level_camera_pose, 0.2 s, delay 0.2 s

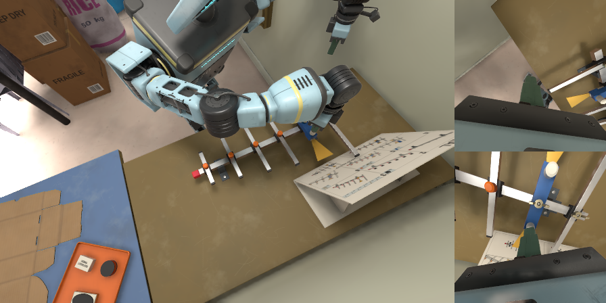R 248 628 364, 0 100 0, 59 0 81, 0. L 350 587 678, 0 100 0, -39 0 -92, 0. Base. Camera 779, -8 91 41, 100 9 0
R562657341500600500559500581000 L587647420500600500461500408000 B500500500

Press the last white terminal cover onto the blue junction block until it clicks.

R562660341500600500559500580000
